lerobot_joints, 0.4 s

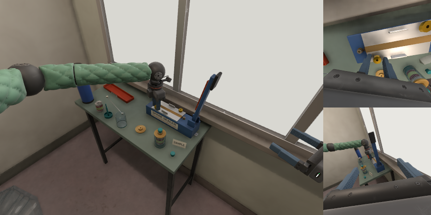R joints -1 27 22 119 -81 67 -47, 655 -392 992, 59 80 -7, 80 -59 -5, 110. L joints 70 31 -83 83 74 -84 -170, 872 122 797, 0 -1 -100, -66 -75 0, 33. Torso joints 679. Camera 198 -157 1408, 71 26 -65, 36 -93 1
{"right_j1.pos": -0.8, "right_j2.pos": 27.3, "right_j3.pos": 21.9, "right_j4.pos": 118.9, "right_j5.pos": -81.0, "right_j6.pos": 66.9, "right_j7.pos": -47.0, "right_grip.pos": 100, "left_j1.pos": 70.4, "left_j2.pos": 31.1, "left_j3.pos": -83.2, "left_j4.pos": 82.6, "left_j5.pos": 73.6, "left_j6.pos": -83.7, "left_j7.pos": -169.7, "left_grip.pos": 30, "t1.pos": 679.2}

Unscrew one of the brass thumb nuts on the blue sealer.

{"right_j1.pos": -0.8, "right_j2.pos": 27.3, "right_j3.pos": 21.9, "right_j4.pos": 118.9, "right_j5.pos": -81.0, "right_j6.pos": 66.9, "right_j7.pos": -47.0, "right_grip.pos": 100, "left_j1.pos": 68.6, "left_j2.pos": 30.8, "left_j3.pos": -80.5, "left_j4.pos": 82.6, "left_j5.pos": 71.8, "left_j6.pos": -85.4, "left_j7.pos": -143.0, "left_grip.pos": 0, "t1.pos": 679.3}
